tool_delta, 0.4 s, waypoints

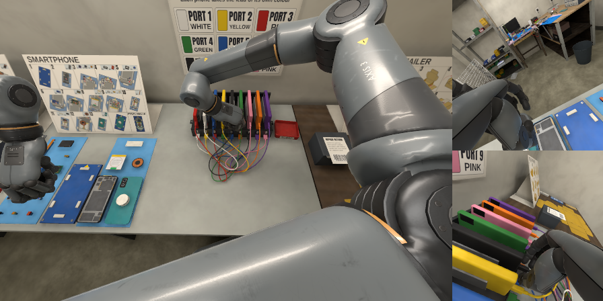R 21 483 444, 1 97 23, 99 2 -11, 17, tips 17 30 124, 25 63 124, 6 64 125, -13 40 67. L -450 403 162, -9 100 -1, -8 0 100, 8, tips 18 -29 108, 25 -63 109, 6 -44 75, -13 -40 66. Base. Head -17 56. Camera 579, 0 83 55, 100 0 0

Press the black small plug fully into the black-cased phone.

R499500479500500500499t500500500i500501501m500500500r500500500 L500500500500500500499t500500500i500501500m500501500r500500500 B500500500
